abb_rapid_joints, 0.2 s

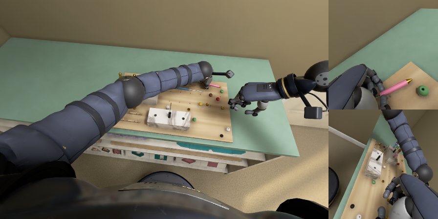R joints 27 60 -25 120 93 -78 -33, 404 -221 161, -6 2 -100, 24 97 0, 10, tips 18 29 106, 18 65 108, 6 44 74, -10 40 66, -22 39 60. L joints 62 -10 -83 42 37 -46 61, 647 -148 4, -3 -19 -98, -99 15 0, 0, tips 18 -34 105, 19 -56 107, 6 -44 73, -10 -40 65, -21 -39 59. Torso joints 714. Base. Head 8 60. Camera 116 9 609, 50 7 -86, 14 -99 0
T_ROB_R: MoveAbsJ [26.9,59.9,-24.8,119.7,92.7,-78.5,-33.4], vmax, fine, tool0;
T_ROB_R: g_MoveTo 9.8;
T_ROB_R: Set_thumb [18.0,29.3,106.1];
T_ROB_R: Set_index [17.8,64.6,107.8];
T_ROB_R: Set_middle [6.3,43.7,74.1];
T_ROB_R: Set_ring [-9.8,39.8,65.8];
T_ROB_R: Set_little [-21.6,38.8,59.6];
T_ROB_L: MoveAbsJ [62.2,-9.9,-82.5,41.8,36.9,-46.2,60.6], vmax, fine, tool0;
T_ROB_L: g_MoveTo 0.5;
T_ROB_L: Set_thumb [17.9,-34.2,105.5];
T_ROB_L: Set_index [18.9,-55.6,107.2];
T_ROB_L: Set_middle [6.5,-43.7,72.8];
T_ROB_L: Set_ring [-10.1,-39.9,65.0];
T_ROB_L: Set_little [-21.0,-39.2,58.6];
Set_torso [714.5];
Set_base [0.0,0.0,0.0];
Set_head [8.2,59.8];

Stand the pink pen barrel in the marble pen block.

T_ROB_R: g_MoveTo 9.5;
T_ROB_R: Set_thumb [18.6,28.8,106.6];
T_ROB_R: Set_index [18.5,64.6,107.8];
T_ROB_R: Set_middle [6.3,44.0,73.6];
T_ROB_R: Set_ring [-9.9,39.8,65.7];
T_ROB_R: Set_little [-21.2,39.3,59.2];
T_ROB_L: MoveAbsJ [62.2,-9.9,-82.5,41.8,36.9,-46.1,60.6], vmax, fine, tool0;
T_ROB_L: g_MoveTo 0.4;
T_ROB_L: Set_thumb [18.3,-42.6,101.5];
T_ROB_L: Set_index [19.8,-48.3,103.2];
T_ROB_L: Set_middle [6.5,-43.6,69.9];
T_ROB_L: Set_ring [-10.1,-39.9,62.0];
T_ROB_L: Set_little [-20.2,-39.2,56.0];
